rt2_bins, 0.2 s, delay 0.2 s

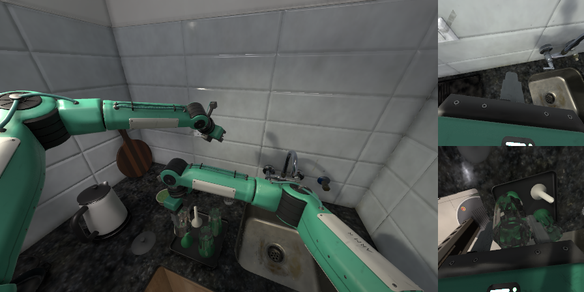R 502 197 192, -1 0 -100, 96 -29 -1, 63. L 756 79 403, 63 -33 -71, -53 -85 -7, 0. Base. Camera 148 13 698, 87 10 -47, 12 -99 0

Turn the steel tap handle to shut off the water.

0 129 128 100 128 127 128 149 128 128 128 128 128 128 255 128 128 128
